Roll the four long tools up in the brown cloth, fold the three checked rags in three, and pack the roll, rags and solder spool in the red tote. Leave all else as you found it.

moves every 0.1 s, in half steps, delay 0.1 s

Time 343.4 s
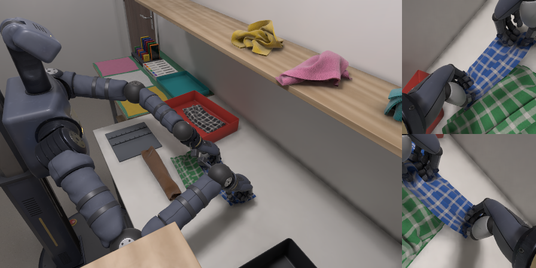C538 R532693403500600500575500566013t514532625i521560625m504560626r487561621l472561609e456658334 L510693440500600500404500473015t515469625i521439626m504439625r488438621l472438609e431637494

Rt500505500i500495500m500494500r500495500l500494500 Lt500494500i500506500m500505500r500504500l500505500
R500510500t500505500i500494500m500494500r500495500l500494500 Lt500494500i500506500m500505500r500504500l500505500
Rt500502499i500494499m500493499r500495500l501494500 Lt500493500i500507500m500505500r500504500l500505500
Ri500494499m500493499r500495500 Lt500493499i500508499m500505500r500504500l501505500
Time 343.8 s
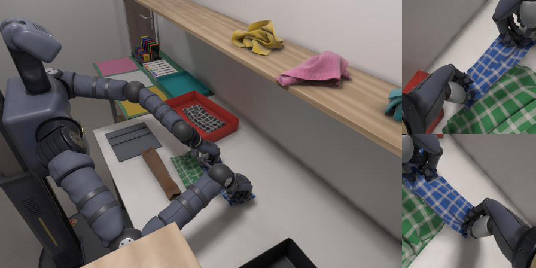C538 R532693403500600500575500566005t514535625i521555626m504555626r487554622l472553610e456658334 L510693441501600500404501473004t515464625i521444626m504445625r488443621l472444609e431637494

Ri500494499m500493499r500495500 Lt500491499i500503499m500506500r500505500l501505500
Rr500495500 Lt500496499m500506500r500505500
Rt501504499i499500500m501498499r500497500 Lt501487496i499508497m500504498r500506500
Rt502518494i499493497m501495497 Lt503473489i498516494m501507496
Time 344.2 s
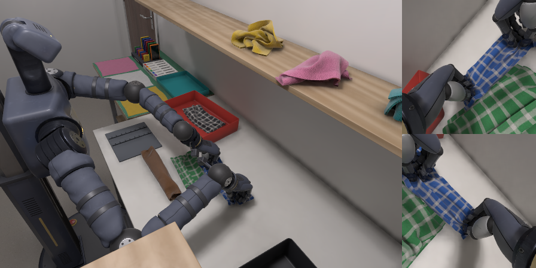C538 R532693403500600500575500566000t515534625i521549625m503549626r487548622l473549610e456658334 L510693441501600500404501473000t515463626i521448626m504449627r488449622l473450609e431637494

Rt504531488i498487494m501492495 Lt505460481i498521491m501510494
Rt505537482i498484491m501489494 Lt505458479i498522490m501512494
R502510500t505536482i497484492 Lt506459479
R502510500t505535482
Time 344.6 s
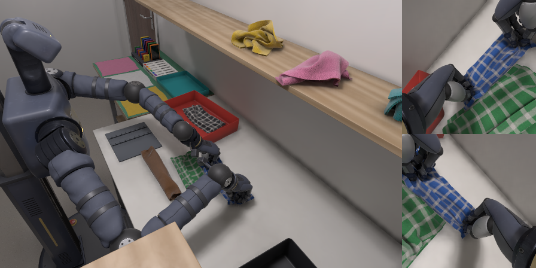C538 R531693403500600500575500566000t515537624i523547625m504547624r487547622l473549610e456658334 L510693440501600500404501473000t514462626i520449626m503449626r488453621l473451609e431637494

Rt504534483
Ri496482491 Lt506460480
R500512500
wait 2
R502510500
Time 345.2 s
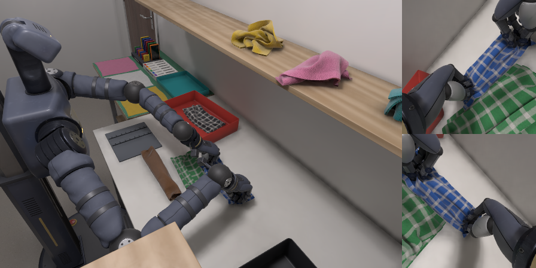C538 R531693403500600500575500566000t515539624i522549625m507547625r487547622l473549610e455658334 L510693440500600500404500473000t514460625i522449626m503451625r488453621l473451609e431637494

hold
hold
L502508502
R502512500
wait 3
R502510500
R502506500 L502502502
R502500502502500498500 L502496502502500498500
R502490502503500495500 L502486502503500493500
R500478502503500493500 L503478504503500493500
